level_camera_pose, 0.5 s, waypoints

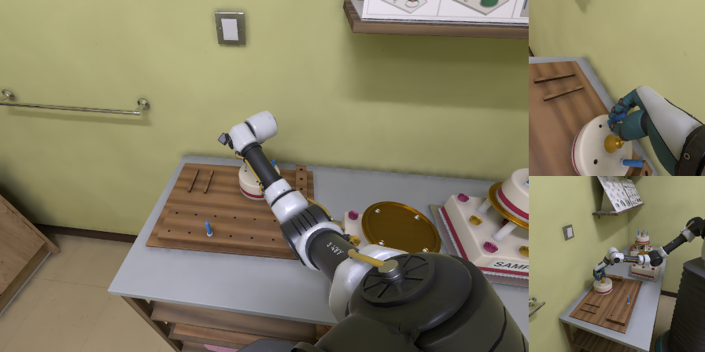R -68 568 682, -3 100 6, -39 -7 92, 2, tips 15 37 124, 24 52 125, 6 56 125, -10 43 56, -22 42 51. Base. Head -41 44. Camera 717, 0 70 72, 100 0 0
R483642421497600506461493592002t500500500i500500500m500500500r500500500l500500500 B500500500 E500500

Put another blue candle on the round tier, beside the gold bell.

R483645420499600509461491592000t499511496i499497498m500492496l501499501
